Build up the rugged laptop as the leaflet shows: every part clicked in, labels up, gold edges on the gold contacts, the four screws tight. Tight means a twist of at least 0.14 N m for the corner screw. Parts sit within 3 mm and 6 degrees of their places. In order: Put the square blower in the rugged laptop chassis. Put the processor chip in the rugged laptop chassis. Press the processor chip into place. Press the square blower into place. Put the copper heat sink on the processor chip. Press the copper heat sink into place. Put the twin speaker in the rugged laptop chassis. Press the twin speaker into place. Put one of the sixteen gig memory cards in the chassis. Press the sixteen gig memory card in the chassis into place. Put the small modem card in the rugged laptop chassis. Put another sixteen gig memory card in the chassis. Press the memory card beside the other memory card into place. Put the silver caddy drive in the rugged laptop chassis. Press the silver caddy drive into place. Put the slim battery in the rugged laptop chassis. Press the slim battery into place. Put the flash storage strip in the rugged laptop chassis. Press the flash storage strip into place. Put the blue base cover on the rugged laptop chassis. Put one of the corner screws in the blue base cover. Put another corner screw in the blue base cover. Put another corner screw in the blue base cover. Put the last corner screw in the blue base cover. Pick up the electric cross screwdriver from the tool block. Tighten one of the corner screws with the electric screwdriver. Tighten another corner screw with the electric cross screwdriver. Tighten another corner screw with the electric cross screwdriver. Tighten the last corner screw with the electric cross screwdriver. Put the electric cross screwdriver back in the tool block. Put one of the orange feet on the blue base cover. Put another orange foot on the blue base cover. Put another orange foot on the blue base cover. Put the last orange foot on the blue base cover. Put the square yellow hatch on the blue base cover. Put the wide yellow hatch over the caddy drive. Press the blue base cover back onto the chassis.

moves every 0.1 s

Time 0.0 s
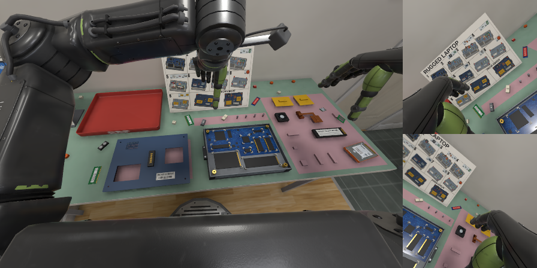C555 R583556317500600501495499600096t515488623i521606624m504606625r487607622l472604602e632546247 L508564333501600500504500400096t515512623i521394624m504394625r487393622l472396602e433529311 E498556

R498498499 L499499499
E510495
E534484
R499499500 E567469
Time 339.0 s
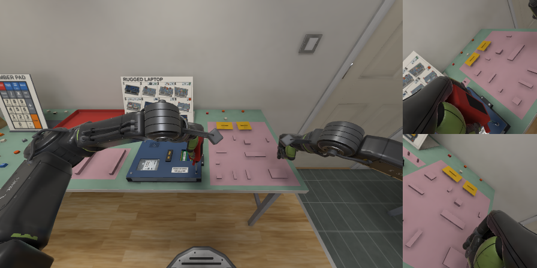C542 R574602332499600500499500600000t521544580i517546624m506543575r490541566l477539559e631555255 L495586327504600502465504406035t514479624i521428625m505428626r488435622l472432609e411562305 E500542

hold
hold
hold
hold
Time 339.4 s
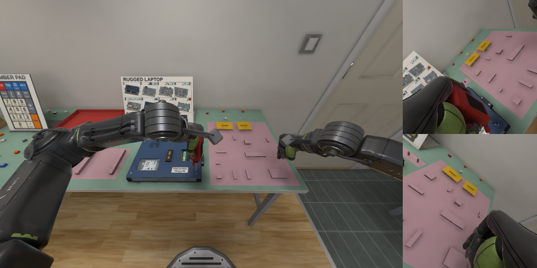C542 R574602332499600500499500600000t521544580i517546624m506543575r490541566l477539559e631555255 L495586327504600502465504406035t514479624i521428625m505428626r488435622l472432609e411562305 E500542

hold
hold
L499504499
hold
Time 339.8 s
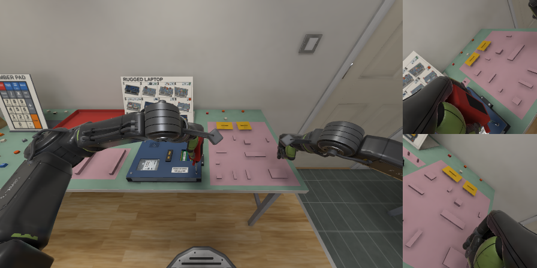C542 R574602332499600500499500600000t521544580i517546624m506543575r490541566l477539559e631555255 L495586327504600503465504406035t514479624i521428625m505428626r488435622l472432609e411563305 E500542

hold
hold
hold
hold
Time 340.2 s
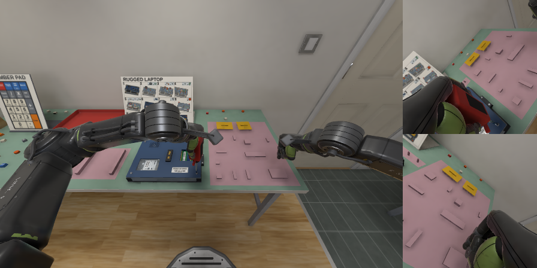C542 R574602332499600500499500600000t521544580i517546624m506543575r490541566l477539559e631555255 L495586327504600503465504406035t514479624i521428625m505428626r488435622l472432609e411563305 E500542

hold
hold
hold
hold
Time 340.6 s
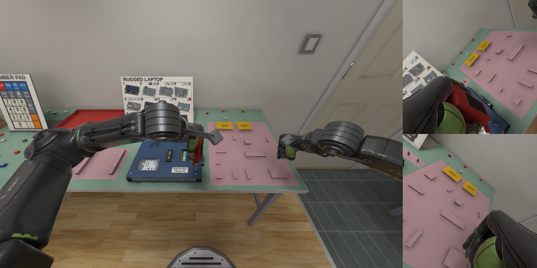C542 R574602332499600500499500600000t521544580i517546624m506543575r490541566l477539559e631555255 L495586327504600502465504406035t514479624i521428625m505428626r488435622l472432609e411563305 E500542

hold
hold
hold
L499504499
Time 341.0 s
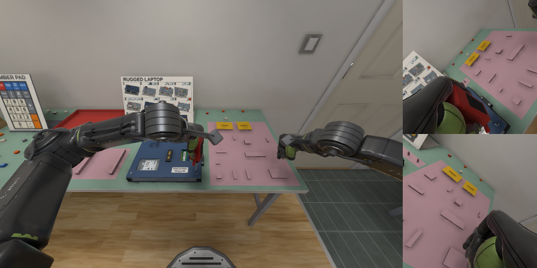C542 R574602332499600500499500600000t521544580i517546624m506543575r490541566l477539559e631555255 L495586327504600502465504406035t514479624i521428625m505428626r488435622l472432609e411563305 E500542

hold
hold
hold
L499503500
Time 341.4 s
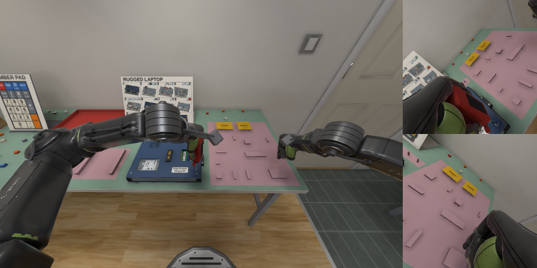C542 R573602332499600500499500600000t521544580i517546624m506543575r490541566l477539559e631555255 L495587327504600502466504406035t514479624i521428625m505428626r488435622l472432609e411563305 E500542

hold
L499504499500500500500t503460484r500501500
hold
hold
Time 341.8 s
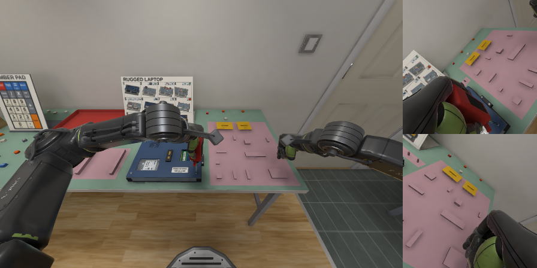C542 R574602332499600500499500600000t521544580i517546624m506543575r490541566l477539559e631555255 L495587327504600502467503406035t518479624i521427625m504430626r488436622l472432609e411563305 E500542

Lr501499500
Lt496460484m500514495r500497500
Lr500499500
Lt492460484m501512495r500504499
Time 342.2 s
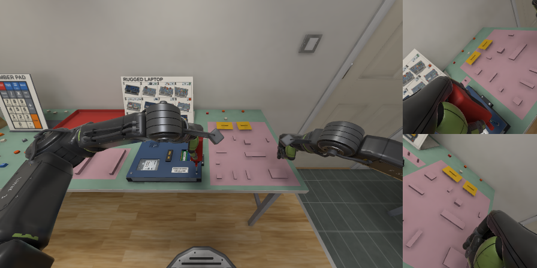C542 R574602332499600500499500600000t521544580i517546624m506543575r490541566l477539559e631555255 L495587327504600502468503405034t522479624i519427625m503432625r488434622l472432609e411563305 E500542

hold
L500501498t490460484r500503499
L500498498r500498500
L500496499501500500500t489460483
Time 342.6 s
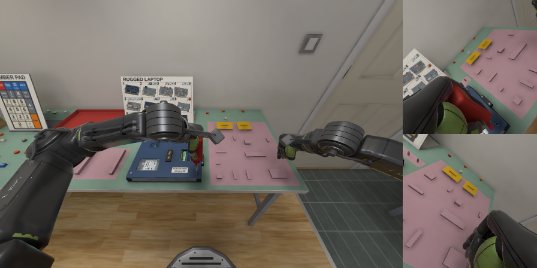C542 R574602332499600500499500600000t521544580i517546624m506543575r490541566l477539559e631555255 L495587327503600502468503405035t522479624i519427625m503432625r488436621l472432609e411563305 E500542

L499496499501495500500t488460483r500499500
L499495499501492500500r500503499
L499495499501492500500e508492504
L499494499501492500500t490460484m501514495r500504499e505485503
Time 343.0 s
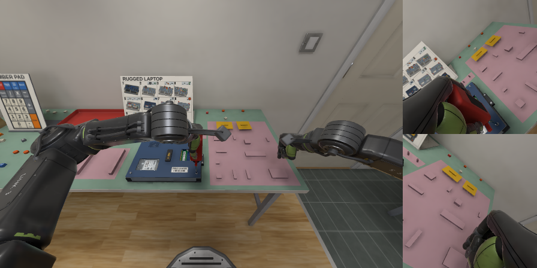C542 R573602332499600500499500600000t521544580i517546624m506543575r490541566l477539559e630554254 L495586326503600502481503402035t517479624i520427625m503430626r488435621l472432609e414560306 E500542

Re500498500 L498493499501492500500e505484503
L498491500501495500500e503485502
L498487499t505459484e501484501
L499487499e500485501
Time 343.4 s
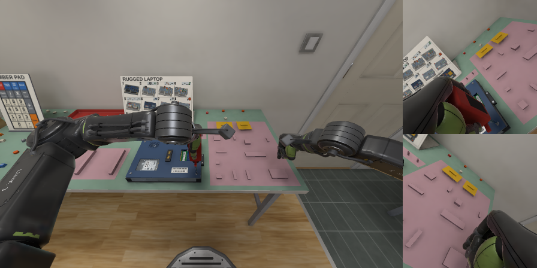C542 R573602332499600500499500600000t521544580i517546624m506543575r490541566l477539559e630554254 L495585326503600503488503401036t514479624i521428625m504429626r487434622l472432609e415556307 E500542

L499487499e500491500
L498497498500500501500
Lr500503499
hold
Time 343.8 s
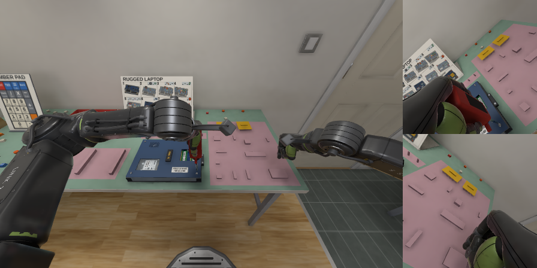C542 R573602332499600500499500600000t521544580i517546624m506543575r490541566l477539559e631554255 L494583327503600504488504401035t516479624i521427625m504429626r487435621l472432609e415553307 E500542

L500499515500503500500
L500498536500506500500
L499498550499507500500
L499498553499508499500
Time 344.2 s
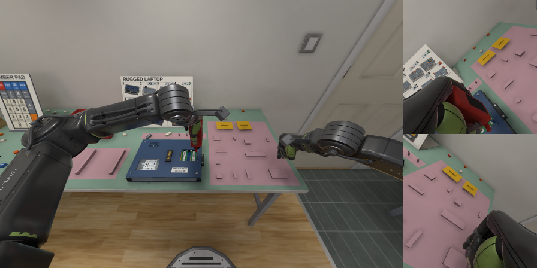C542 R573602332499600500499500600000t521544580i517546624m506543575r490541566l477539559e631554255 L495583343502600502480502402035t516479624i521427625m504429626r487435621l472432609e414555307 E500542

L500497553500508499500t502460484
L501497553501508500500e510497504
L501496552501508500500
L500496552501507499500
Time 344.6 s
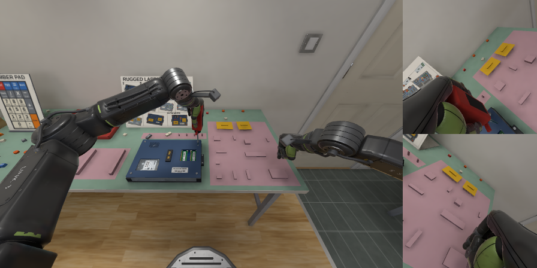C542 R573602332499600500499500600000t521544580i517546624m506543575r490541566l477539559e631554254 L495582366503600501469502405035t516479624i521427625m504429626r487435621l472432609e418554308 E500542

L499497536501505499500
L499498515
hold
hold
